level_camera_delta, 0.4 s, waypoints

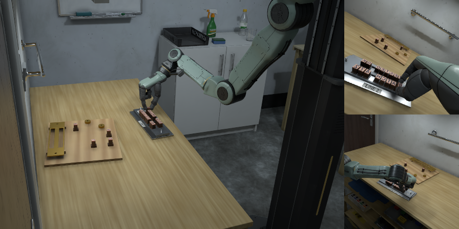R -79 723 1579, -6 98 -18, -94 -12 -32, 2, tips 20 41 148, 21 70 151, 8 54 76, -14 52 67. Base. Camera 774, 2 43 90, 100 -4 0

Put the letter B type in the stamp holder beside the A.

R497503501505500495498t501508498i501492498m500500500r500500500 B500500500
